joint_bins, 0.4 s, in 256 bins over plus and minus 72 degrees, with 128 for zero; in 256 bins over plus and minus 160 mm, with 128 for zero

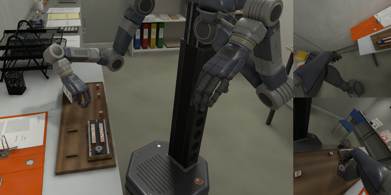R joints 13 32 -17 75 48 -113 -93, 450 -127 828, 0 0 -100, -34 94 0, 16, tips 15 31 124, 24 61 124, 6 64 126, -10 42 56, -22 42 51. L joints -87 -66 146 114 81 -112 3, 322 429 1111, 0 0 -100, -100 0 0, 96, tips 15 12 123, 21 -106 124, 4 -106 125, -13 -107 122, -28 -104 102. Torso joints 576. Base. Camera 810 773 1461, -53 -66 -54, -79 61 4

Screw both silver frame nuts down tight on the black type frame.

118 165 86 78 152 125 76 3 128 128 128 128 128 128 128 127 128 128 128 128 128 128 128 128 128 128 128 128 128 128 255 128 128 128 128 128 128 128 128 128 128 128 128 128 128 128 128 128 128 128
